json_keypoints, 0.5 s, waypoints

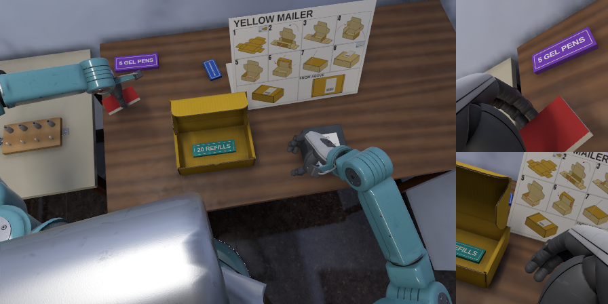R 432 -146 974, -27 35 -90, 93 33 -15, 48, tips 15 15 125, 21 79 125, 4 78 125. L 471 385 896, -12 -16 -98, -60 -78 20, 53, tips 16 -12 124, 21 -80 126, 4 -81 125. Base. Camera 135 -70 1736, 32 11 -94, 34 -94 1
{"right": {"points": [464.1, -188.6, 1081.5, 399.9, -157.7, 979.0, 463.5, -135.0, 968.8], "thumb": [14.7, 15.3, 124.6], "index": [21.0, 79.0, 125.2], "middle": [3.9, 78.3, 125.0]}, "left": {"points": [484.7, 403.9, 1013.4, 448.6, 356.4, 903.0, 492.6, 413.2, 888.5], "thumb": [15.6, -12.4, 124.5], "index": [20.9, -80.5, 125.7], "middle": [4.0, -80.8, 125.1]}, "base": [0.0, 0.0, 0.000]}

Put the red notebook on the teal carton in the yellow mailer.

{"right": {"points": [464.1, -188.7, 1081.6, 399.9, -157.9, 979.1, 463.7, -135.1, 968.9], "thumb": [14.8, 15.0, 124.6], "index": [21.0, 79.2, 125.2], "middle": [3.9, 78.5, 125.0]}, "left": {"points": [377.6, 274.5, 1050.6, 327.3, 218.5, 952.7, 363.2, 258.0, 929.0], "thumb": [16.2, -25.7, 123.2], "index": [20.6, -72.4, 124.3], "middle": [4.0, -76.2, 125.0]}}
